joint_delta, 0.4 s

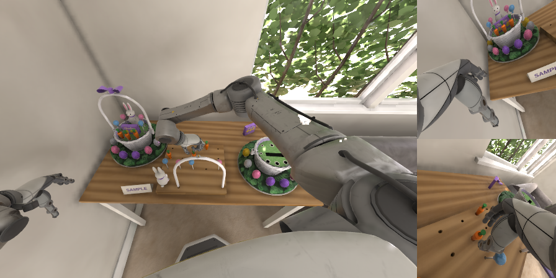R joints 81 22 -96 74 -110 97 -29, 590 -77 108, 0 0 -100, 17 -99 0, 45, tips 14 20 134, 26 81 135, 7 81 135, -11 43 71. L joints -12 58 0 134 37 -72 35, 465 442 185, 0 0 -100, -100 0 0, 104, tips 9 10 133, 25 -112 135, 6 -113 135, -11 -113 131. Torso joints 787. Base. Head -17 49. Camera 130 -20 723, 63 -20 -75, -29 -96 0

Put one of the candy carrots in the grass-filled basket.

R468475484456478470495471t502515500i500484500m500483500 B500500500 E501500
